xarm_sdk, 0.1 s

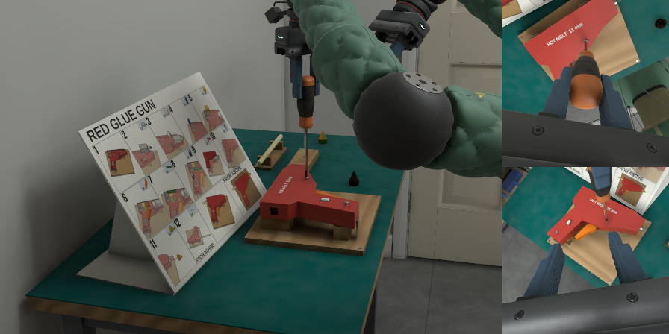R 564 0 289, 55 45 -71, 60 -80 -5, 50. L 682 47 256, 1 0 -100, -77 -64 -1, 28. Base. Camera 574 1326 594, 16 -92 -36, -99 -16 -3
right.set_servo_cartesian([563.7, 0.1, 288.6, -175.8, -45.0, 33.6])
right.set_gripper_position(387)
left.set_servo_cartesian([682.1, 47.1, 256.0, -179.6, -0.6, -50.5])
left.set_gripper_position(220)
base.move(0.0, 0.0, 0.0)

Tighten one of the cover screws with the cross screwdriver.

right.set_servo_cartesian([562.7, 0.0, 289.1, -175.9, -45.0, 33.7])
left.set_servo_cartesian([681.1, 46.8, 258.5, -179.0, -0.4, -23.4])
left.set_gripper_position(124)
